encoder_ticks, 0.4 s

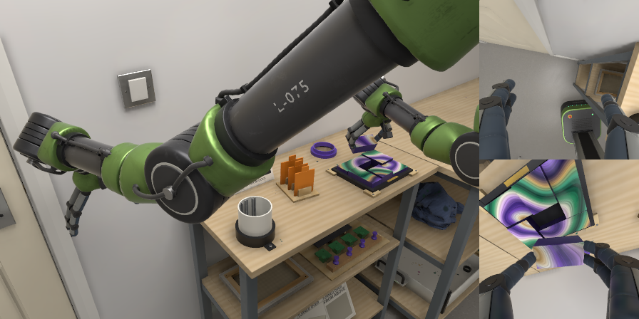R joints 29 -7 106 -44 -83 -73, 408 -503 119, 33 -27 -90, 61 80 -2, 68, tips 0 -42 145, 12 42 147, -12 42 147. L joints 8 38 52 41 -95 70, 703 226 149, 16 -4 -99, -19 -98 1, 126, tips 0 75 145, 12 -74 147, -12 -74 147. Torso joints 777. Base. Camera 61 506 633, 57 -66 -50, -77 -64 -3
2381,1970,3255,1543,1106,1212,68,0,-42,145,12,42,147,-12,42,147,2139,2482,2640,2517,964,2841,126,0,75,145,12,-74,147,-12,-74,147,777,0,0,2048

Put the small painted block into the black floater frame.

2441,2061,3148,1609,1099,831,52,0,-17,140,12,21,144,-12,20,143,2139,2481,2642,2517,964,2842,126,0,75,145,12,-74,147,-12,-74,147,777,0,0,2048
